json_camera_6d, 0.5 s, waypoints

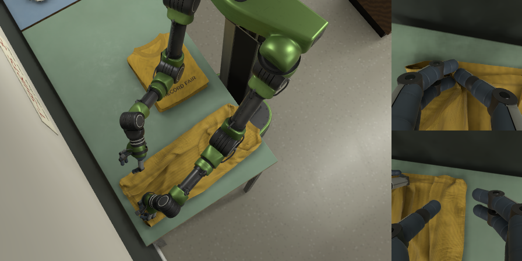R -280 150 1793, -37 63 68, -73 -65 21, 40, tips 0 -29 145, 12 28 147, -12 28 147. L -231 366 1867, -36 54 76, -61 -76 24, 0, tips 0 5 145, 12 -7 147, -12 -8 145. Base. Camera 2715, -1 -29 -96
{"right": {"position": [-0.280, 0.150, 1.793], "rotation": [-0.577, 0.415, -0.703, -0.728, -0.652, 0.212], "gripper": 0.040, "thumb": [0.000, -0.029, 0.145], "index": [0.012, 0.028, 0.147], "middle": [-0.012, 0.028, 0.147]}, "left": {"position": [-0.231, 0.366, 1.867], "rotation": [-0.707, 0.374, -0.600, -0.607, -0.756, 0.244], "gripper": 0.000, "thumb": [0.000, 0.005, 0.145], "index": [0.012, -0.007, 0.147], "middle": [-0.012, -0.008, 0.145]}, "base": [0.000, 0.000, 0.000]}

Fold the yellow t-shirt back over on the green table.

{"right": {"position": [-0.280, 0.150, 1.793], "rotation": [-0.577, 0.415, -0.703, -0.728, -0.653, 0.211], "gripper": 0.040, "thumb": [0.000, -0.029, 0.145], "index": [0.012, 0.028, 0.147], "middle": [-0.012, 0.029, 0.147]}, "left": {"position": [-0.231, 0.366, 1.867], "rotation": [-0.707, 0.374, -0.601, -0.608, -0.756, 0.244], "gripper": 0.028, "thumb": [0.000, 0.022, 0.145], "index": [0.012, -0.021, 0.146], "middle": [-0.012, -0.022, 0.147]}, "base": [0.000, 0.000, 0.000]}
